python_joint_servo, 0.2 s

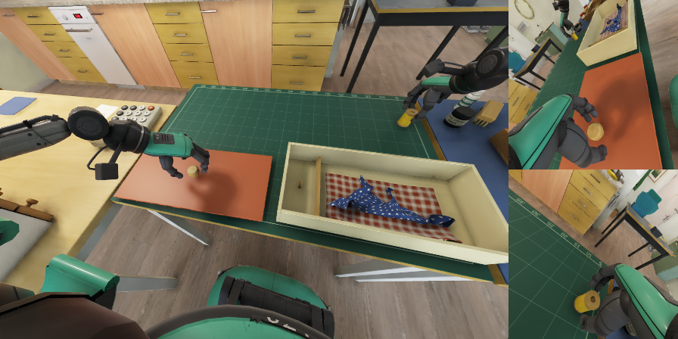R joints 81 39 -57 60 57 -60 14, 742 -306 48, 0 -1 -100, 100 6 0, 50, tips 15 14 124, 23 79 125, 6 79 125, -10 40 66, -21 39 59. L joints 91 106 -91 136 101 -45 -31, 377 283 47, 0 1 -100, -61 79 1, 50, tips 15 -15 124, 24 -79 125, 6 -79 125, -10 -40 66, -21 -39 60. Torso joints 164. Base. Camera 187 23 422, 52 21 -83, 27 -96 -7
right.servo_j([1.406, 0.678, -0.994, 1.055, 0.994, -1.047, 0.237])
right.gripper.move(0.050)
right.move_thumb(0.015, 0.014, 0.124)
right.move_index(0.023, 0.079, 0.125)
right.move_middle(0.006, 0.079, 0.125)
right.move_ring(-0.010, 0.040, 0.066)
right.move_little(-0.021, 0.039, 0.059)
left.servo_j([1.584, 1.851, -1.585, 2.367, 1.766, -0.788, -0.547])
left.gripper.move(0.050)
left.move_thumb(0.015, -0.015, 0.124)
left.move_index(0.024, -0.079, 0.125)
left.move_middle(0.006, -0.079, 0.125)
left.move_ring(-0.010, -0.040, 0.066)
left.move_little(-0.021, -0.039, 0.060)
torso.move(0.164)
base.move(0.000, 0.000, 0.000)

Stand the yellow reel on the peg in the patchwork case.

right.servo_j([1.403, 0.677, -0.994, 1.054, 0.992, -1.044, 0.238])
right.move_thumb(0.015, 0.015, 0.124)
left.servo_j([1.579, 1.847, -1.589, 2.366, 1.759, -0.779, -0.546])
left.gripper.move(0.049)
